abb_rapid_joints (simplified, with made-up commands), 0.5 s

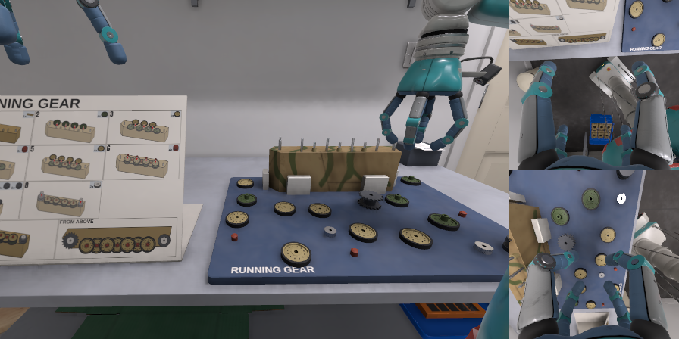R joints -36 77 48 129 -87 104 109, 220 -513 993, 0 1 -100, -3 100 1, 54, tips 0 -37 123, 30 0 121, 0 30 121, -30 0 121. L joints 109 19 -70 75 -73 97 -10, 415 -52 1112, 0 0 -100, 0 -100 0, 126, tips 0 73 123, 73 0 123, 0 -73 123, -73 0 123. Torso joints 445. Base. Head -43 21. Camera 144 -63 1077, 68 -64 -36, -68 -73 0
T_ROB_R: MoveAbsJ [-35.6,77.2,48.2,128.6,-87.2,104.3,109.1], v10, fine, tool0;
T_ROB_R: g_MoveTo 53.7;
T_ROB_R: Set_thumb [0.0,-37.3,122.7];
T_ROB_R: Set_index [29.8,0.0,121.5];
T_ROB_R: Set_middle [0.0,29.8,121.5];
T_ROB_R: Set_ring [-29.8,0.0,121.5];
T_ROB_L: MoveAbsJ [109.5,19.1,-70.4,74.8,-73.2,96.6,-9.9], v10, fine, tool0;
T_ROB_L: g_MoveTo 126.1;
T_ROB_L: Set_thumb [0.0,72.7,123.1];
T_ROB_L: Set_index [72.8,0.0,123.1];
T_ROB_L: Set_middle [0.0,-72.8,123.1];
T_ROB_L: Set_ring [-72.8,0.0,123.1];
Set_torso [445.1];
Set_base [0.0,0.0,0.0];
Set_head [-42.9,20.9];

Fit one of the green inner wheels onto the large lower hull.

T_ROB_R: MoveAbsJ [-43.2,65.1,45.4,125.3,-99.8,99.1,93.3], v200, fine, tool0;
T_ROB_R: g_MoveTo 62.1;
T_ROB_R: Set_thumb [0.0,-37.7,123.0];
T_ROB_R: Set_index [37.7,0.0,123.0];
T_ROB_R: Set_middle [0.0,37.7,123.0];
T_ROB_R: Set_ring [-37.8,0.0,123.0];
T_ROB_L: MoveAbsJ [109.6,19.1,-70.3,74.7,-73.2,96.7,-9.9], v10, fine, tool0;
Set_base [-0.1,0.0,0.0];
